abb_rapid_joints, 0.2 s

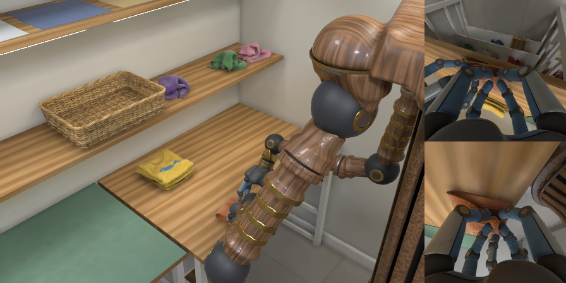R joints -41 1 36 86 27 -81 -147, 557 -62 37, 6 46 -89, -87 47 18, 31, tips 0 -26 178, 24 0 177, 0 25 177, -23 0 177. L joints 68 37 -134 99 6 -42 36, 521 22 41, 46 -37 -81, -63 51 -59, 21, tips 0 21 178, 20 0 177, 0 -20 177, -18 0 177. Torso joints 581. Base. Camera -233 933 1196, 59 -59 -55, -72 -69 -3
T_ROB_R: MoveAbsJ [-40.8,1.3,35.7,85.9,26.6,-81.4,-146.9], vmax, fine, tool0;
T_ROB_R: g_MoveTo 31.1;
T_ROB_R: Set_thumb [0.0,-26.0,177.6];
T_ROB_R: Set_index [24.3,-0.1,176.8];
T_ROB_R: Set_middle [-0.3,24.7,176.9];
T_ROB_R: Set_ring [-22.6,0.5,176.7];
T_ROB_L: MoveAbsJ [68.5,37.1,-133.5,98.9,5.8,-42.0,35.9], vmax, fine, tool0;
T_ROB_L: g_MoveTo 21.4;
T_ROB_L: Set_thumb [0.0,21.2,177.5];
T_ROB_L: Set_index [19.9,0.0,176.8];
T_ROB_L: Set_middle [-0.1,-19.7,176.9];
T_ROB_L: Set_ring [-18.0,0.0,177.1];
Set_torso [580.8];
Set_base [0.0,0.0,0.0];

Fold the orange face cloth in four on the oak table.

T_ROB_R: MoveAbsJ [-40.8,1.3,35.7,86.0,26.5,-81.4,-146.9], vmax, fine, tool0;
T_ROB_R: g_MoveTo 33.5;
T_ROB_R: Set_thumb [0.0,-27.0,178.6];
T_ROB_R: Set_index [26.6,0.0,177.9];
T_ROB_R: Set_middle [-0.3,26.4,177.8];
T_ROB_R: Set_ring [-24.2,0.5,177.5];
T_ROB_L: MoveAbsJ [68.6,37.2,-133.6,99.1,5.8,-42.0,35.9], vmax, fine, tool0;
T_ROB_L: g_MoveTo 24.1;
T_ROB_L: Set_thumb [0.0,22.3,178.6];
T_ROB_L: Set_index [22.3,0.0,178.0];
T_ROB_L: Set_middle [-0.1,-22.1,178.1];
T_ROB_L: Set_ring [-19.2,0.0,177.8];
